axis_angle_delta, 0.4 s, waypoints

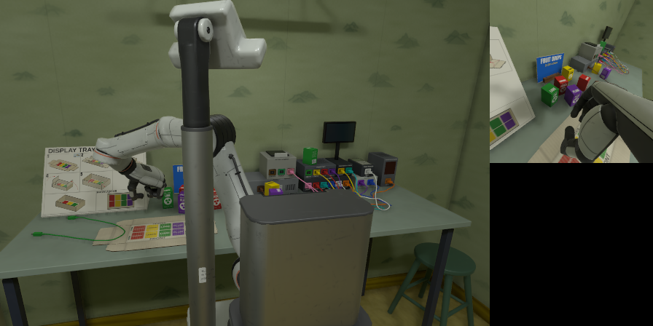R 594 318 931, 35 12 -93, 36 -93 1, 11, tips 24 43 155, 25 89 157, 9 62 105, -14 57 94, -30 56 84. Base. Camera -557 189 1391, 94 -22 -27, -22 -98 1

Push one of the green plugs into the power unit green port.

position: -1.2 9.2 -0.8; rotation: 0.07 -0.04 1.00 16.7; gripper: 1.0; thumb: 0.1 0.1 0.0; index: 0.1 0.0 0.0; middle: -0.1 0.0 0.0; ring: -0.1 0.0 0.0; little: 0.0 0.0 0.0
base: 0.0 0.0 0.0
